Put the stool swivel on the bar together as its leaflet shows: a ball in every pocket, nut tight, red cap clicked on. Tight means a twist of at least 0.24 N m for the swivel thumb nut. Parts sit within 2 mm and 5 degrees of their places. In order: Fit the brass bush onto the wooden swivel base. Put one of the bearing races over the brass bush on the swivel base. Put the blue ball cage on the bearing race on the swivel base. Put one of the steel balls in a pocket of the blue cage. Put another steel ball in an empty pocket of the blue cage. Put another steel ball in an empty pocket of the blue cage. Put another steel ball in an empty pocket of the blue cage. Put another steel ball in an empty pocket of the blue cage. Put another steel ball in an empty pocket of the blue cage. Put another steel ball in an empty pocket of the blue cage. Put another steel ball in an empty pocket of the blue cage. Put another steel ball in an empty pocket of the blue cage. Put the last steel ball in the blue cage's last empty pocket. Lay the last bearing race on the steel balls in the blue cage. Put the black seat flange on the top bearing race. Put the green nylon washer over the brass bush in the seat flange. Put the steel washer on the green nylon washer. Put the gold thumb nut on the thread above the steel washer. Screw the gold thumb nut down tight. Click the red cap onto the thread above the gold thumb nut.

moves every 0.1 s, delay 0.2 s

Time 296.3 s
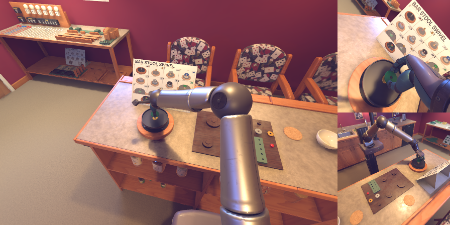C547 R481667405497600502486498599030t515523624i523567625m507570625r490543556l478542551e541569322

R500500498
hold
R501500498
R502500498
hold
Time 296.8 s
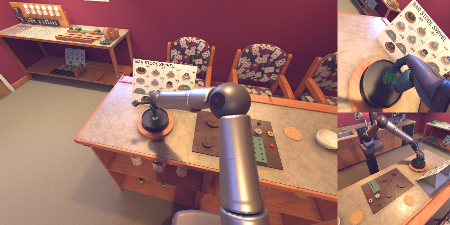C547 R481668406498600502486497599030t515523624i523567625m507570625r490543556l478542551e540570322

hold
R502499499
R502500500
R501500500
hold
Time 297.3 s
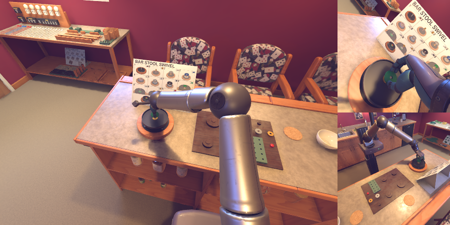C547 R481668405498600502486497599030t515523624i523567625m507570625r490543556l478542551e541569322

R500500499
hold
R500500498
R501499498
hold
hold
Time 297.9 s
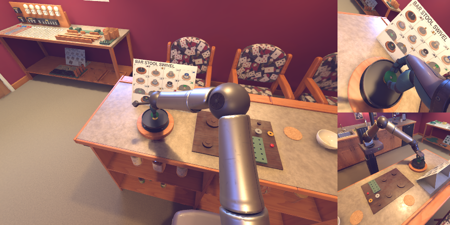C547 R481668406498600502486497599030t515523624i523567625m507570625r490543556l478542551e540570322

hold
hold
R501500499
R501501499
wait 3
R501505498
